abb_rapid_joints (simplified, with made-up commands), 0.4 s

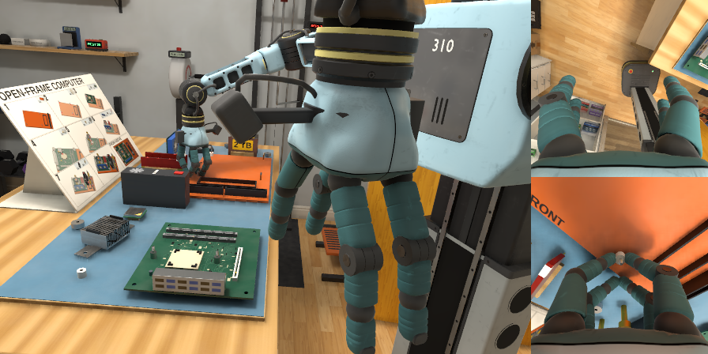R joints 66 92 -90 92 -90 67 67, 369 -533 35, 0 1 -100, -40 91 1, 8, tips 19 -11 131, 19 14 131, -19 5 129, -19 -7 129. L joints 105 68 -92 122 102 -97 145, 394 248 243, 0 0 -100, 0 -100 0, 112, tips 19 66 131, 19 -66 131, -19 -66 131, -19 66 131. Torso joints 747. Base. Camera 529 447 396, -34 -87 -35, -94 34 6
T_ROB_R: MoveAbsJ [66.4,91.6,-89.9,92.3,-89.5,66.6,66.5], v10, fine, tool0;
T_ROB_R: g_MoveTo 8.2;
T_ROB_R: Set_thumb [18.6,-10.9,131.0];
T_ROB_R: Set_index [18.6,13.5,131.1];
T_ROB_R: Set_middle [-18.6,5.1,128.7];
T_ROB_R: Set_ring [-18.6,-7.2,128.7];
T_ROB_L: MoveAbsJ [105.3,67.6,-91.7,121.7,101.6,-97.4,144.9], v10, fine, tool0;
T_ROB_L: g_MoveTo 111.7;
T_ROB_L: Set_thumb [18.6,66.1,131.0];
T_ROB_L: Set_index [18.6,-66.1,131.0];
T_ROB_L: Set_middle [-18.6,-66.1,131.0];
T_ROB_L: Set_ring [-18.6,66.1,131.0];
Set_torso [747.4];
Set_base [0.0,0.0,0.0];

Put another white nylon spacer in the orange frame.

T_ROB_R: MoveAbsJ [66.4,91.6,-89.9,92.2,-89.5,66.6,66.5], v10, fine, tool0;
T_ROB_R: g_MoveTo 23.7;
T_ROB_R: Set_thumb [18.6,-20.2,130.9];
T_ROB_R: Set_index [18.6,22.3,131.3];
T_ROB_R: Set_middle [-18.6,16.5,129.9];
T_ROB_R: Set_ring [-18.6,-16.7,129.9];
